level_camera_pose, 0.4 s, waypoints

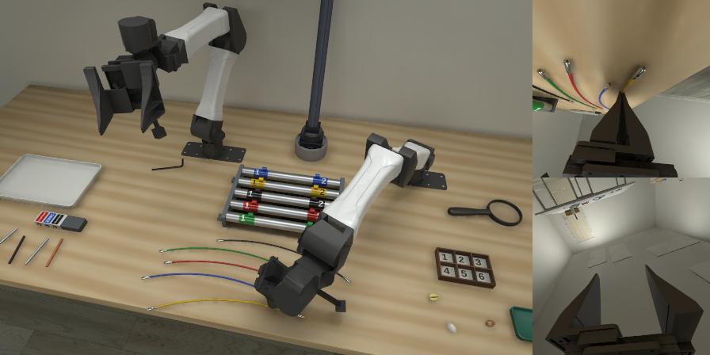R -269 414 537, -1 -9 -100, 100 -6 -1, 75. L 5 761 361, -63 76 15, -26 -3 -96, 1. Camera 775, -1 71 70, 100 1 0
R433604384499491400600494499075 L501690340437576515474497404001

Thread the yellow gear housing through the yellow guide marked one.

R433604384498491400600494499075 L502688341437577515474498403000
